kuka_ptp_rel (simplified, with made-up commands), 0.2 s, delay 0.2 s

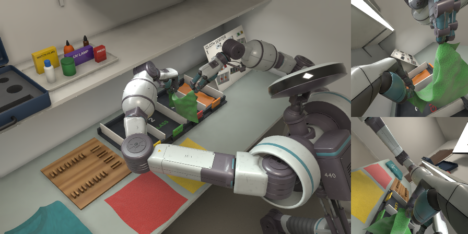R joints 112 54 -58 121 102 -52 -30, 651 -38 269, 34 33 -88, -2 94 34, 0, tips 20 45 152, 26 58 153, 6 59 153. L joints 119 33 -75 84 118 -58 -45, 813 -45 185, 4 -29 -96, -3 96 -29, 0, tips 22 -51 153, 31 -67 155, 6 -62 153. Torso joints 310. Base. Camera -143 965 1131, 53 -57 -63, -72 -69 2

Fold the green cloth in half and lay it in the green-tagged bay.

R: PTP_REL {A1 -0.30, A2 -1.35, A3 -0.05, A4 -2.14, A5 -0.76, A6 1.14, A7 -1.77}
L: PTP_REL {A1 -0.10, A2 -1.53, A3 0.74, A4 -4.09, A5 0.52, A6 -1.77, A7 -2.36}
